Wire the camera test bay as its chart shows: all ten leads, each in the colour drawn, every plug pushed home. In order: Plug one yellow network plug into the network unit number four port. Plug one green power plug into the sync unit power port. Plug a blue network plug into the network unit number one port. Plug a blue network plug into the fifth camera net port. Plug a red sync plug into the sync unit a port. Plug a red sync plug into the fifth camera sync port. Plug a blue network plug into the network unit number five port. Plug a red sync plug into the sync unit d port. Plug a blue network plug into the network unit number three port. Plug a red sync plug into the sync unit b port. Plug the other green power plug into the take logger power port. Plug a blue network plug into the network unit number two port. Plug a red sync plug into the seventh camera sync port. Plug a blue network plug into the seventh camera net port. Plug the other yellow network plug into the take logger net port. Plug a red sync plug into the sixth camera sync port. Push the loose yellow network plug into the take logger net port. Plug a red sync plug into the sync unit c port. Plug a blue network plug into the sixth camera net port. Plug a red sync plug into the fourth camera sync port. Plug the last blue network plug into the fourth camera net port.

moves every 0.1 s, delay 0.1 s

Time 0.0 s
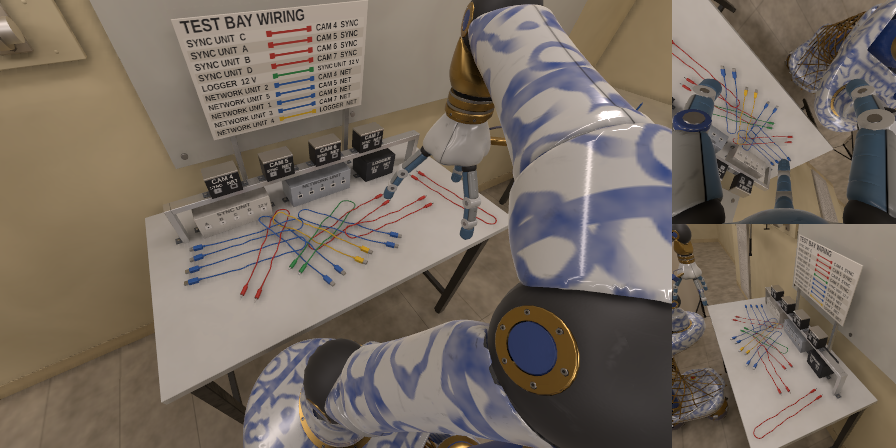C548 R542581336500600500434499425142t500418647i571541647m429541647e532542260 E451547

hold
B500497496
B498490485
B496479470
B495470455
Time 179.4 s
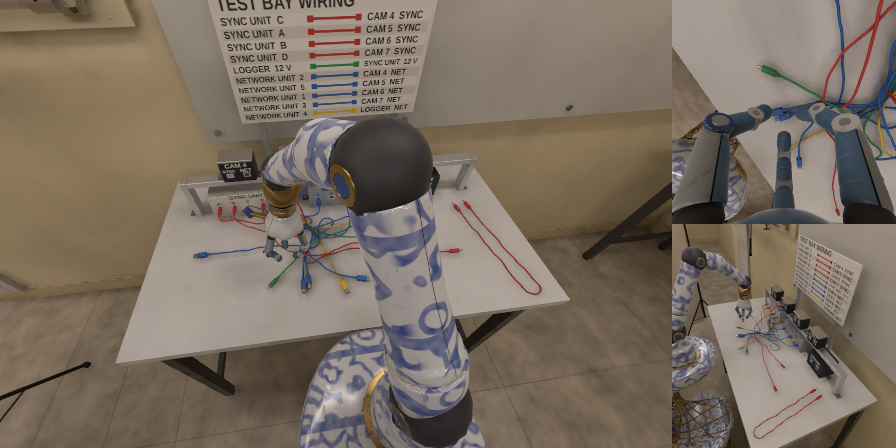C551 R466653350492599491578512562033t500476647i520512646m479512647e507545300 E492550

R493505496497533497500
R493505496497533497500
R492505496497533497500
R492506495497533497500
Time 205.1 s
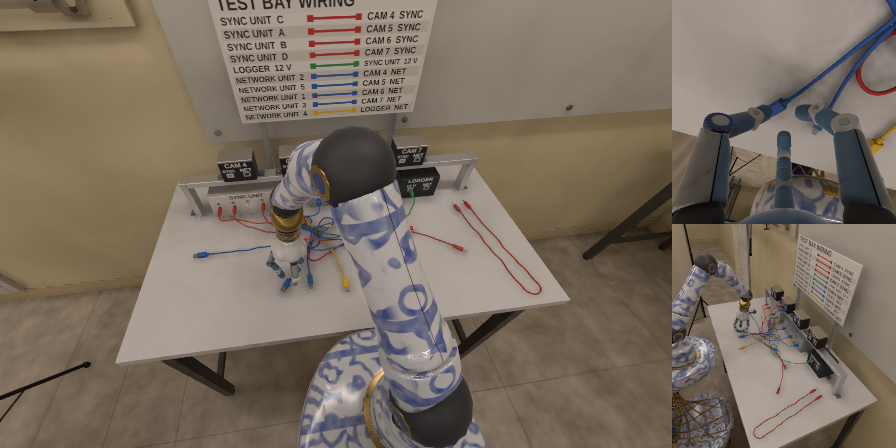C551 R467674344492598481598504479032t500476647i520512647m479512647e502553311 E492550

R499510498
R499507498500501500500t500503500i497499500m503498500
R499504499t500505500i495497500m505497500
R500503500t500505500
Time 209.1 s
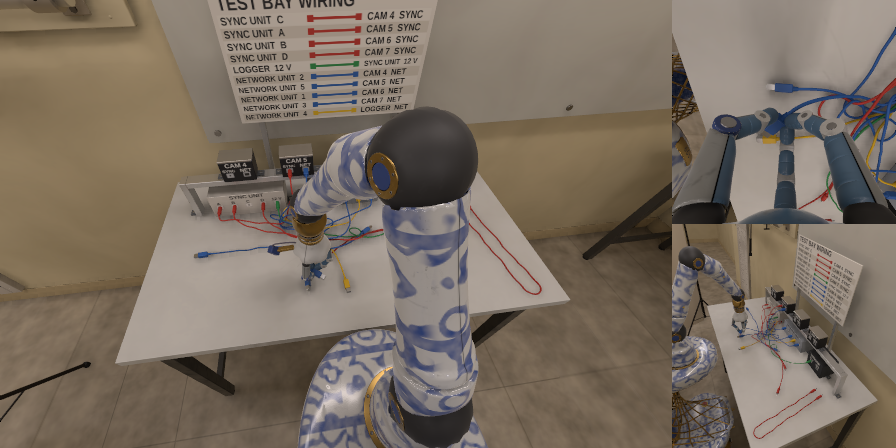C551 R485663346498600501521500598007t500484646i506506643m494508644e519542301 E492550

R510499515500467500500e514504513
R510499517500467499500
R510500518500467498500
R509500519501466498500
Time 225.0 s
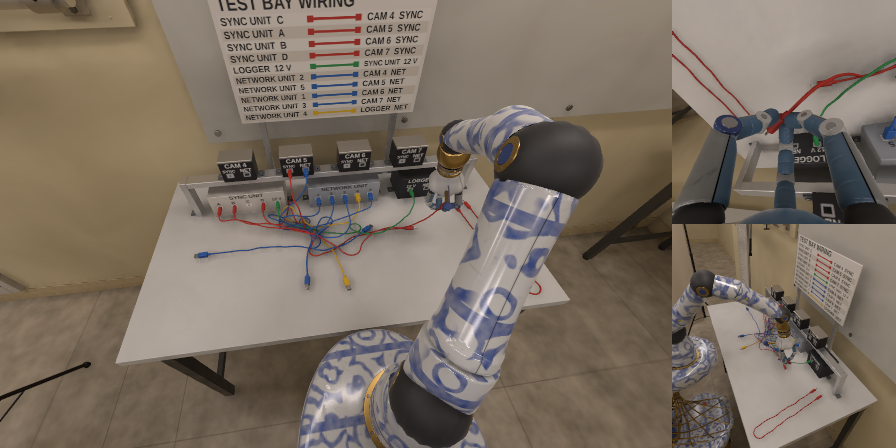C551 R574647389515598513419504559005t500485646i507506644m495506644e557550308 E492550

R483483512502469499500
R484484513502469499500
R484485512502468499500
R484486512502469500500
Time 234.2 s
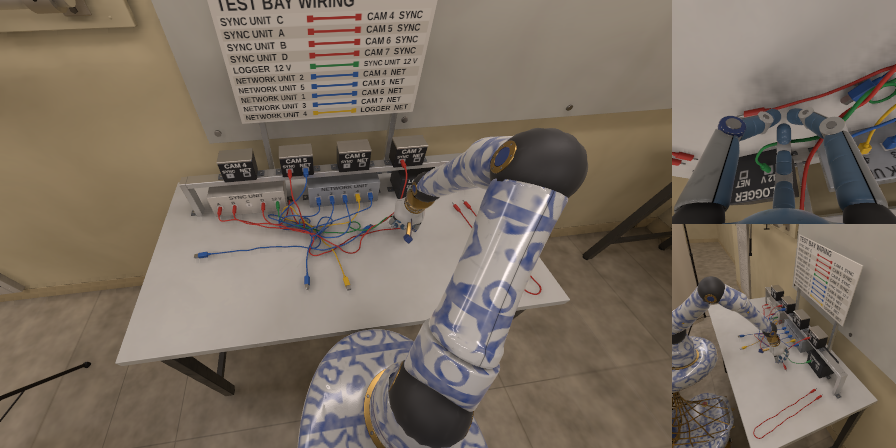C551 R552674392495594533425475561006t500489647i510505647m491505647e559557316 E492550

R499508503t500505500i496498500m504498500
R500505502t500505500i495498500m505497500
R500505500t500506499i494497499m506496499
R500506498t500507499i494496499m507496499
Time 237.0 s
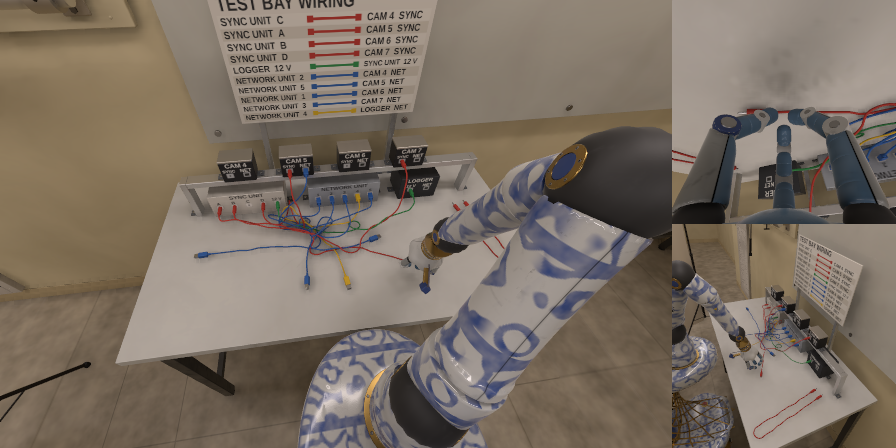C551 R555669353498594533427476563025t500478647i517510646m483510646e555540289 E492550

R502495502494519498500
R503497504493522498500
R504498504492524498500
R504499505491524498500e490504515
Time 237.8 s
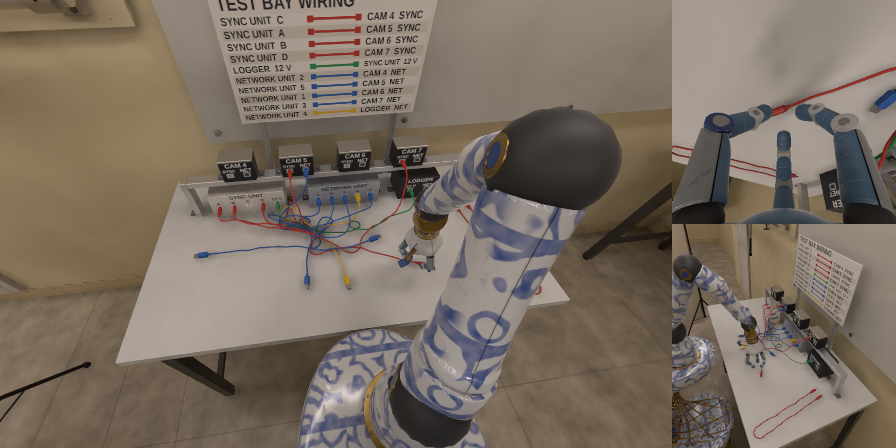C551 R558666354514599509475495597032t500476647i521512647m479512647e545541298 E492550

R504500503495517501500
R502500501496511501500
R501499501498505500500
hold
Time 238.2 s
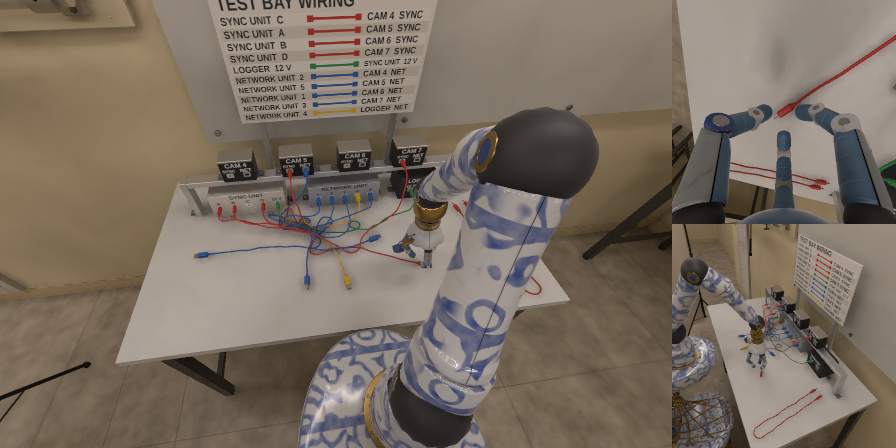C551 R560666355513599497501503600032t500476647i521512647m479512647e546544303 E492550

R500500500500500500500
hold
R497499501500498500500
R480493510500489499500
R462487520500479498500
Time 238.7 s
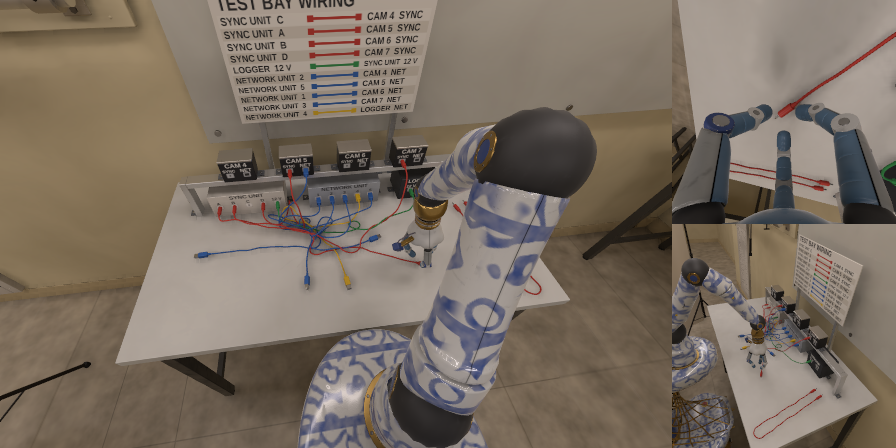C551 R559666356514599497499503600032t500476647i520512647m479512647e544544303 E492550

R453485527500474497500
R453487529500474497500
R454490531500475497500
R456494532501476498500
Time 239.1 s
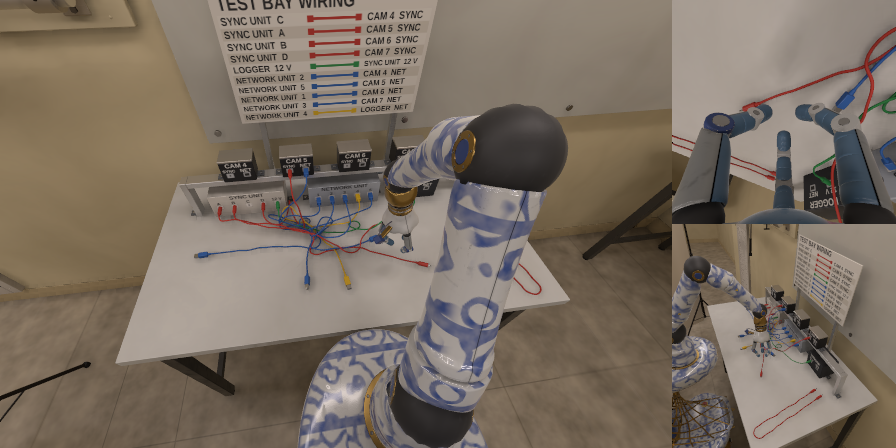C551 R540660367518598503464504593032t500476647i521512647m479512647e538545307 E492550

R462501530501479498500
R471507525501483499500
R482512519501488499500
R491515512502493500500
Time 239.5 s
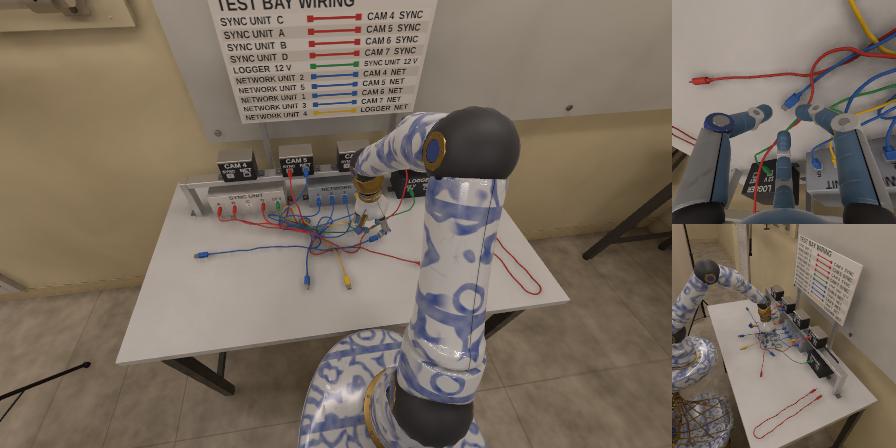C551 R527660378519598507441505581032t500476647i521512647m479512647e535549313 E492550

R497514506501497500500
R500510502
R501505501
R501502500
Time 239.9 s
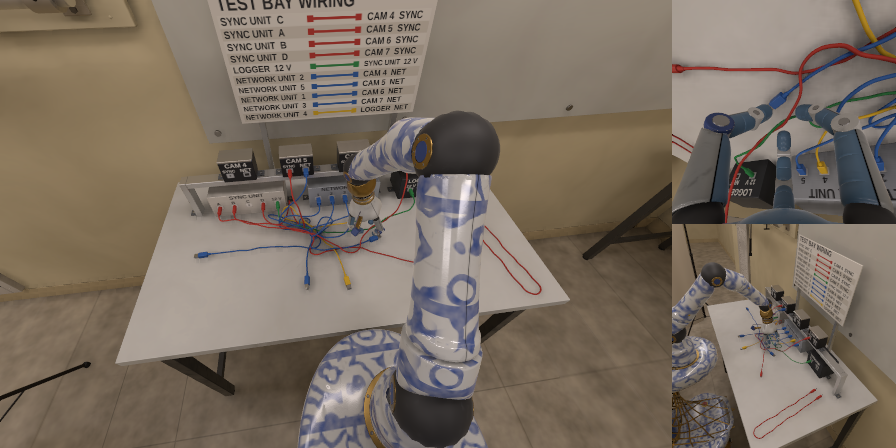C551 R525666382519598509436505577032t500476647i521512647m479512647e534552318 E492550

hold
hold
R507505499500502500500t500503500i498499500m502499500
R512512498500505500500t500505498i494497498m506497498
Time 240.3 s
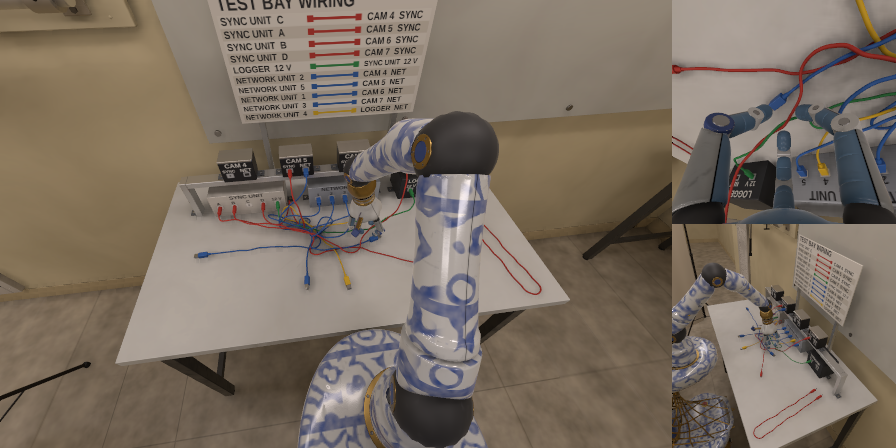C551 R526667382519598510437505577031t500477647i520512647m480512647e534553318 E492550

R510516498t500502500i498499500m502499500
R505517500501502500500
R500515502
R498512504
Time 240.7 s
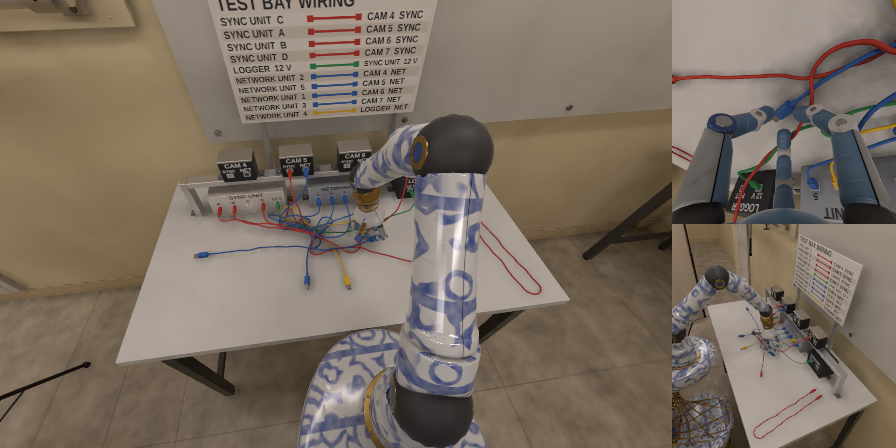C551 R529674382520598509440504580026t500479647i518510647m482510647e534555322 E492550

R498509504
R498507503
R499506502
R500505501t500503500i498498500m503498500
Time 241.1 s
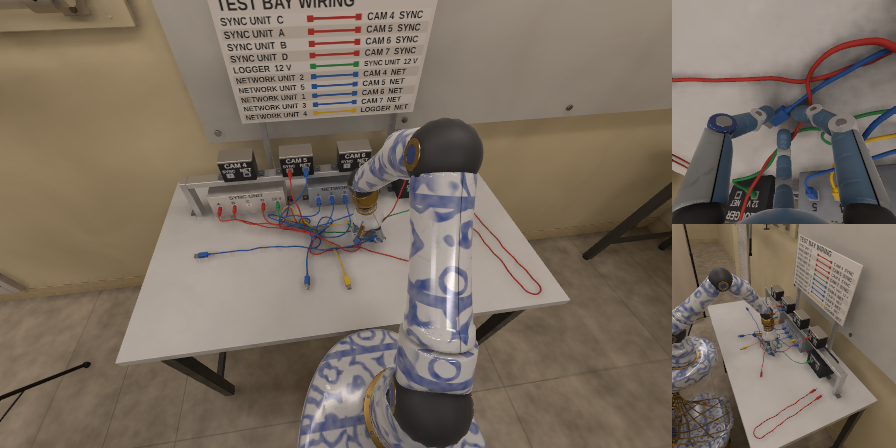C551 R528677383520598509440504580026t500479647i518510647m482510647e533557324 E492550

R500504500t500506500i496497500m505497500
R500503500i496497500
R501504500i501500500m505497499
R501505500t500505498i497498499m504498498
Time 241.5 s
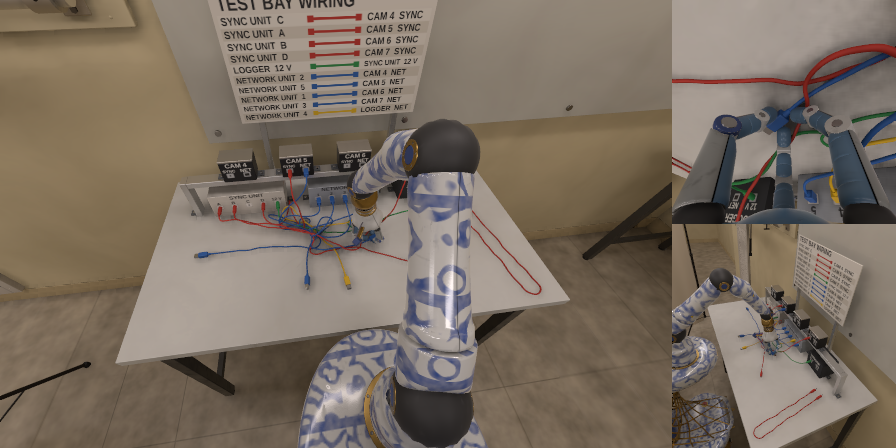C551 R528678383520598510440504580018t500482648i514508646m485508647e533558324 E492550

R501506500t500511495i490494495m511494494
R501506500t500516492i484490491m517490489
Rt500517492i484490491m517489489
hold
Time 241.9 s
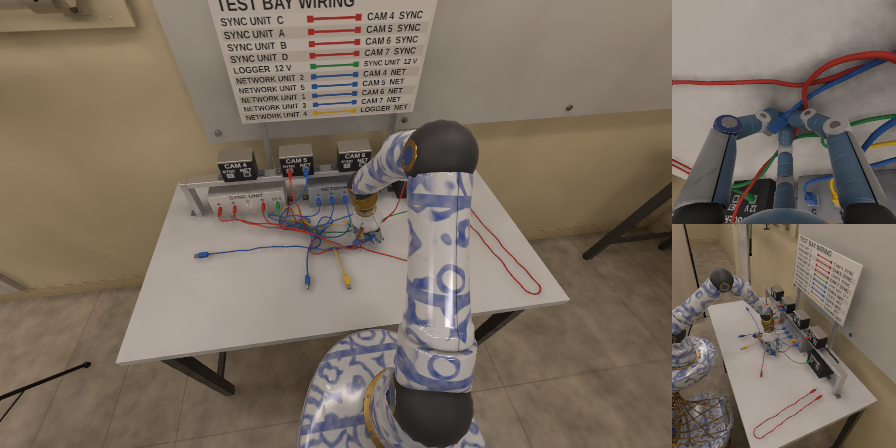C551 R528679383520598510440504580011t500484646i509508644m491509645e533559325 E492550

hold
hold
hold
R501503500t500520489i482487487m517485487
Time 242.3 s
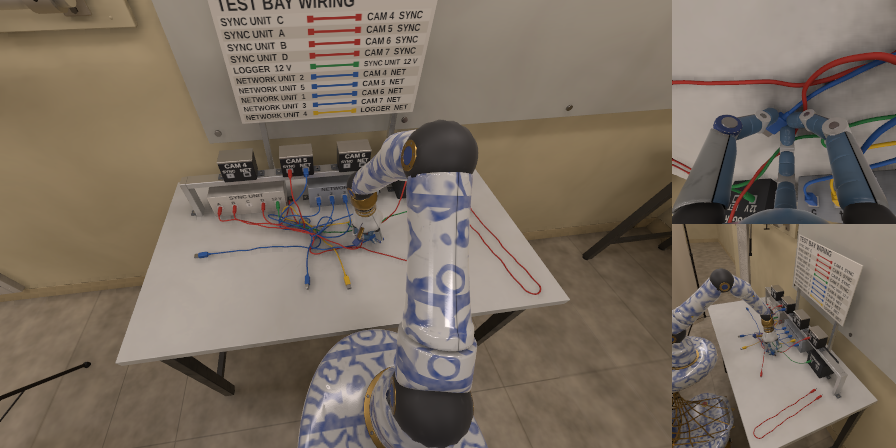C551 R528679383520598509440505580009t500484646i508508644m494509644e533559325 E492550

R501502500t500521489i481486486m518485486
R501501500t500522488m518485485
R501498500
R501488500
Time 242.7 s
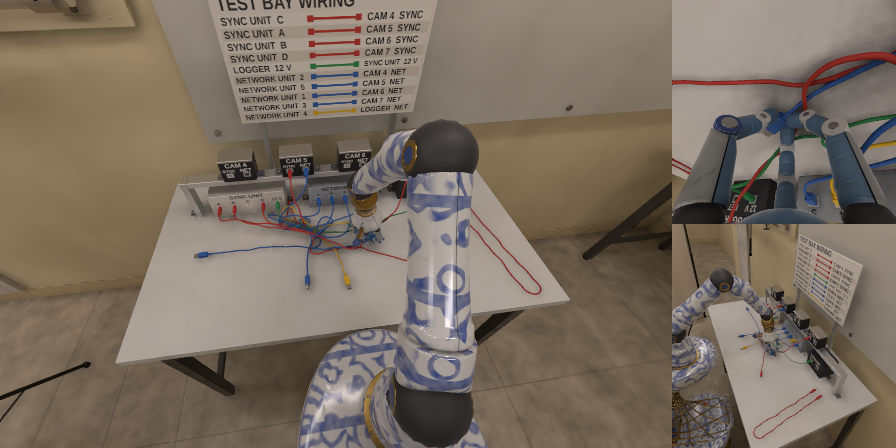C551 R528679383520598509440504580009t500484646i508507644m494509644e533559325 E492550

R502477499t500519490i484488488m515486488
R508472498t500516493i488490492m511488492
R515473497
R526476496t500518491i485489490m513487490e518487484
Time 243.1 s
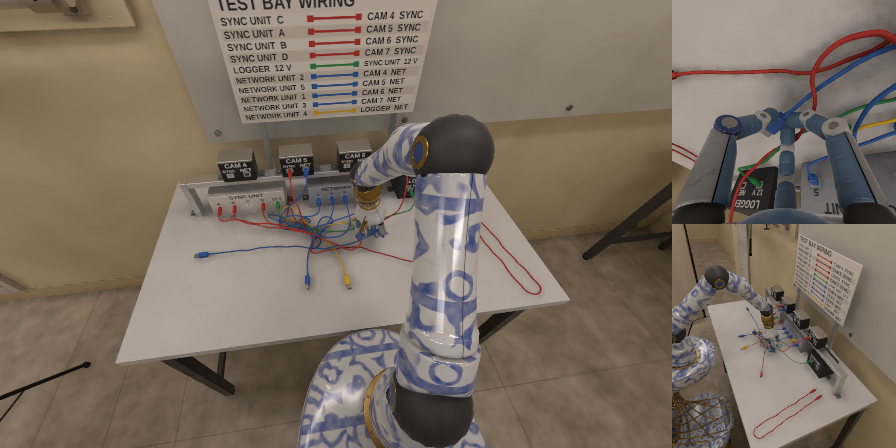C551 R531669382520598510440504580009t500484647i508507644m494509644e535553319 E492550

R535477494499500500500t500517491i487490491m512488491
R542478491t500518491i486489490m513487490
R543479488t500517491i487490491m512488491
R542479484500499500500
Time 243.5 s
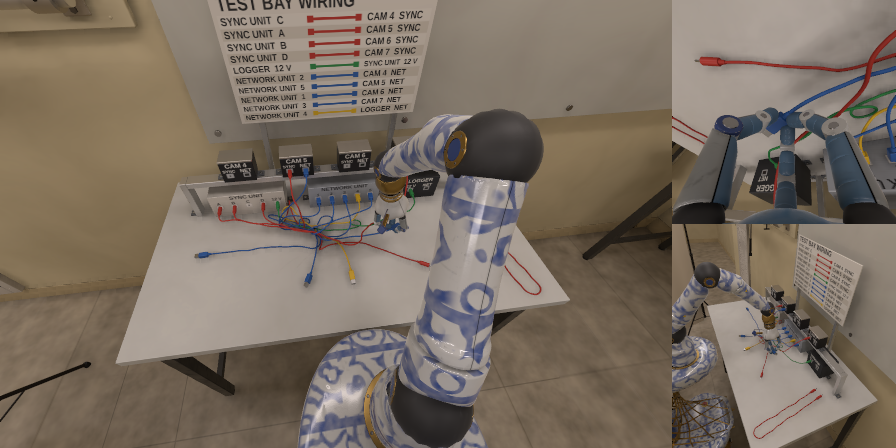C551 R547659378519598509440504580009t500484647i508508644m494509644e543547310 E492550

R538478481500498500500
R533475482500496499500
R530472486500496499500t500518491i486489490m513487490
R528471497500495498500t500517492i487489491m512488491
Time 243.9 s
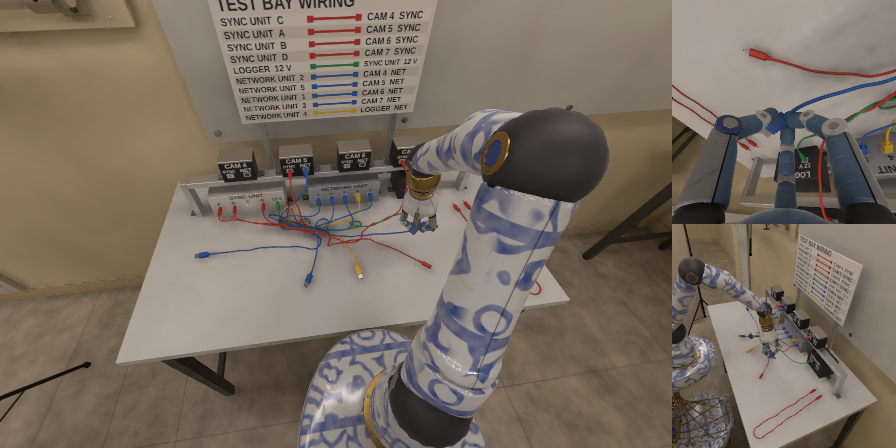C551 R561649371519598511436504577009t500484647i508508644m494509644e547541298 E492550

R527471509500495498500t500518491i486489490m513487490
R523474522500495498500t500517491i487489491m512488491
R520476531500496499500
R516481538501496499500t500518491i486489490m513487490
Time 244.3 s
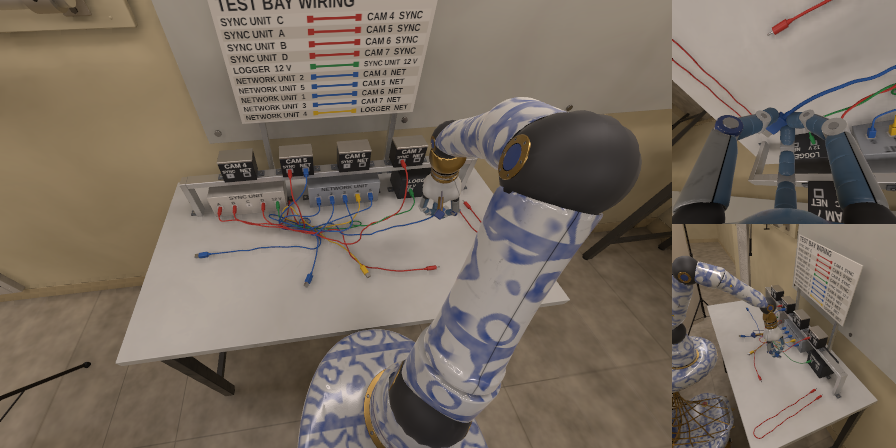C551 R570639377520597512432505573009t500484647i508508644m494509644e548541297 E492550

R512484542501496499500t500520489i483487488m516486488
R509487543501496498500t500522488i481486486m518484486
R507490542501496499500t500523487i480485485m519484484
R504493536501492499500
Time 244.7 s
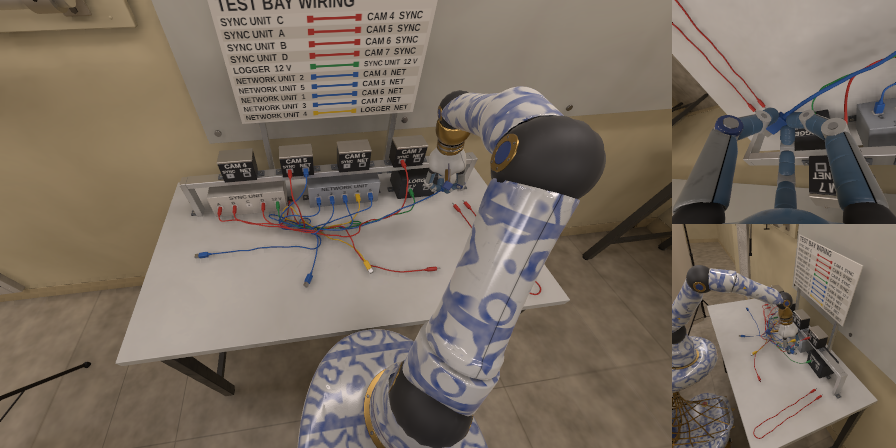C551 R575633394520597514428506569009t500484647i508507644m494509644e553548307 E492550

R501496529501487499500
R498498519501480499500
R497500511501476500500t500521489i483487487m517485487
R496501505501473500500t500523487i480486484m519484484
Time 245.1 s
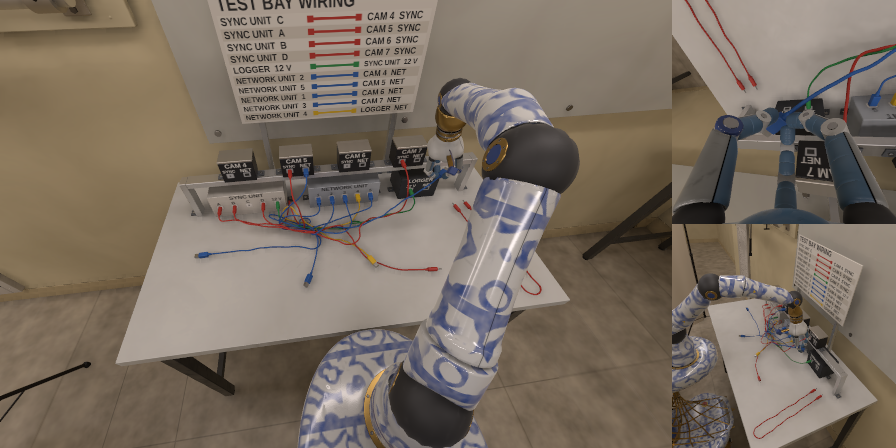C551 R575631405517597519412506547008t500484647i507507644m494509644e557555314 E492550

R495503504501471500500
R495505505501471500500
R496507507501472500500e517509500
R496509510500474500500e518514505
